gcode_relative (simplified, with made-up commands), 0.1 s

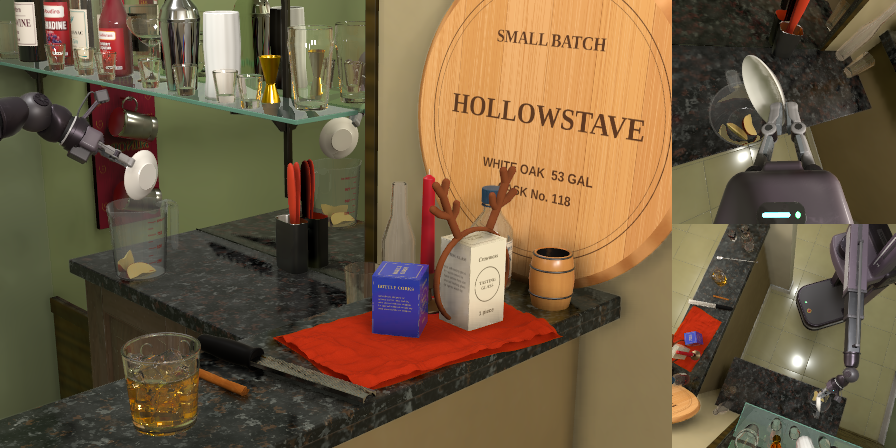R 490 742 241, 77 34 -54, 58 -73 38, 3. Camera 1233 -1094 674, -17 95 -28, 98 18 0

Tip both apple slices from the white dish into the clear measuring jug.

G91 G1 X-1.4 Y-8.8 Z-5.2 A5.5 B4.7 C-3.4 S0.0
